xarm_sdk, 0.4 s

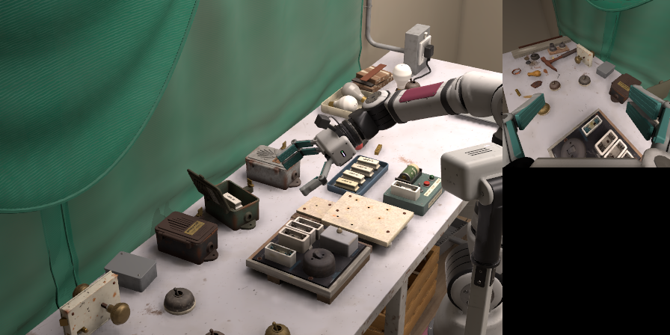R 746 51 276, 54 67 -51, 78 -62 0, 120. Camera -75 1382 1236, 49 -70 -51, -83 -56 -3
arm.set_servo_cartesian([746.3, 50.9, 276.1, 179.5, -59.0, 52.0])
arm.set_gripper_position(850)

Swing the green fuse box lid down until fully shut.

arm.set_servo_cartesian([806.7, 33.7, 238.3, 180.7, -57.0, 33.9])
